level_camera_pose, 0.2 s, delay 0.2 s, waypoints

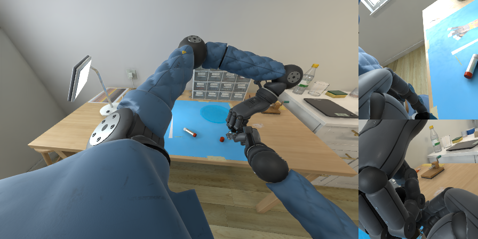R 226 360 356, -40 54 74, 88 0 47, 23, tips 17 26 124, 25 66 124, 6 65 124, -14 43 56. L 221 322 355, 0 100 0, 96 0 26, 9, tips 17 -27 124, 25 -61 125, 6 -44 75, -13 -40 67. Camera 474, 0 62 78, 100 0 0
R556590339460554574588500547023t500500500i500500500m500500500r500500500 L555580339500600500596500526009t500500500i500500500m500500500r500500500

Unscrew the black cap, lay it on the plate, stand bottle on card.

R556590339459554574588501548008t507541481i498479492m500482492 L555580339500600500587500550006t501496499i500505499
